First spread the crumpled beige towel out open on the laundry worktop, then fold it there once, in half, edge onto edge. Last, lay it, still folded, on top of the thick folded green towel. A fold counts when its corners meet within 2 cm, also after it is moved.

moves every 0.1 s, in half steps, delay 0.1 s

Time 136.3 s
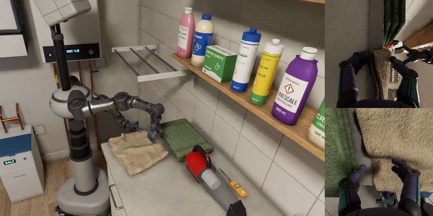C531 R500696495500600500416500446043t500472596i508527597m492527597e454660524 L480715529584505446499400490033t500523596i508478597m492478597e409702594

L498494499t500495500i500505500m500506500
Lt500495500i500505500m500506500
L500496500t500495500i500505500m500506500
L500494500t500494500i500505500m500506500
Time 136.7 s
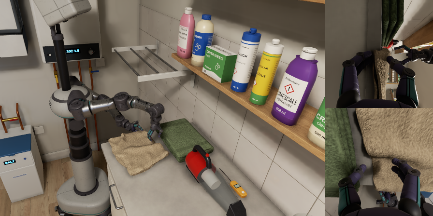C531 R500696495500600500416500446043t500472596i508527597m492527597e454660524 L480714529584505446499401490022t500517596i508483597m492484597e409702594

L500494500t500494500i500505500m500506500
Lt500494500i500505500m500506500
Lt500494500i500506500m500506500
Lt500494500i500506500m500506500
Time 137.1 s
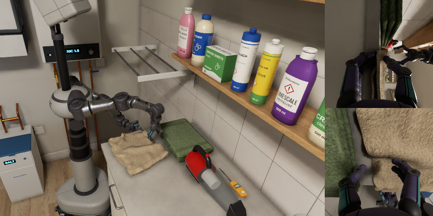C531 R500696495500600500416500446043t500472596i508527597m492527597e454660524 L480713529584505446499400490011t500512597i508488597m492491597e409701594

Lt500494499i500506499m500506499
Lt500493499i500506499m500507499
Lt500492499i500507499m500507499
Lt500497499m500507499
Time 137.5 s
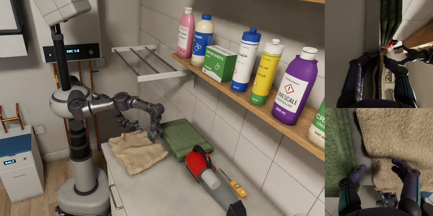C531 R500696495500600500416500446043t500472596i508527597m492527597e454660524 L480713529584505446499400490004t500509598i508492598m492494598e409701594

Li500507499m500508499
Li500508499
Li500508499m500507498
Lt500493497i500506498
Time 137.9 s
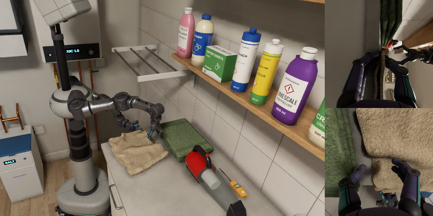C531 R500696495500600500416500446043t500472596i508527597m492527597e454660524 L480713529584505446499400490004t500512598i508495599m492497599e409701594

Lt500485494i500509495m500511495
Lt500477488i500515491m500517490
Lt500473484i500518489m500521487
hold
L497498500
L496496502
L495496507
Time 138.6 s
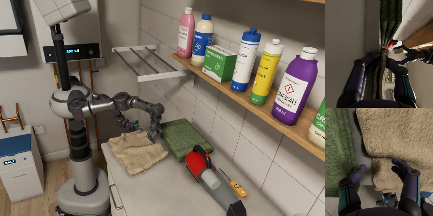C531 R500696495500600500416500446043t500472596i508527597m492527597e454660524 L480713529584505446499400490001t500510598i508496598m492498598e410701595

L490492510
L488490514
L487490515
L487490515
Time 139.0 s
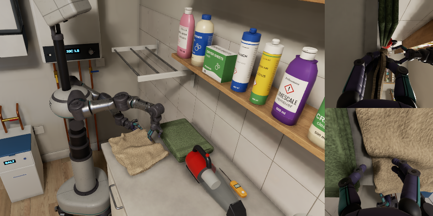C531 R500696495500600500416500446043t500472596i508527597m492527597e454660524 L478711531584505446499401490001t500510598i508496598m492498598e410701600

L488492511
L493494507
hold
L499498502
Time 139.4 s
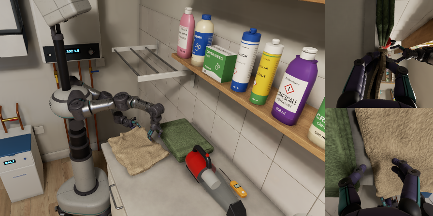C531 R500696495500600500416500446043t500472596i508527597m492527597e454660524 L476710533584505446499401490001t500510598i508496598m492498598e410700603

hold
hold
hold
R502506501498498503500
R502514504494496508500
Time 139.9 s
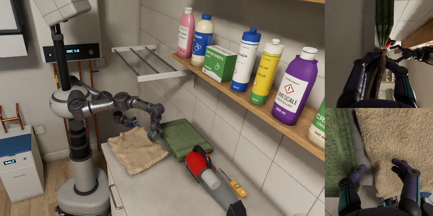C531 R500697495499600499416498445043t500472596i508527597m492527597e454660524 L476710534584505446499401490001t500510598i508496598m492498598e410700603

R504524505491494513500
R504532505487492515500
R504534505491494513500
R504534505493496510500
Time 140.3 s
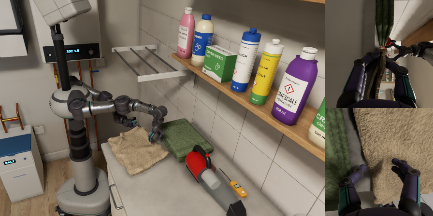C531 R501703496489599492420486442043t500472596i508527597m492527597e455665521 L476710534584505446499401490001t500510598i508496598m492498598e410700603

R503530502
R503524502
R502518501
R500510500t500502500i500498500m500498500
